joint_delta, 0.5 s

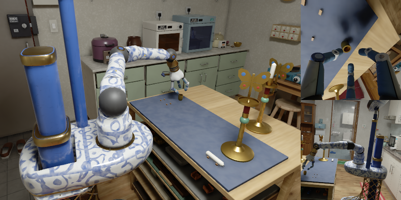R joints 101 -72 104 75 71 58 -6, 569 407 873, 39 8 -92, 90 20 40, 46, tips 0 -31 147, 27 15 147, -27 15 147. Torso joints 483. Base. Camera -70 -757 1410, 31 85 -43, 94 -34 2

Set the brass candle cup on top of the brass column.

R517493559504493444490501t500501500i500500500m500501500 B500500500
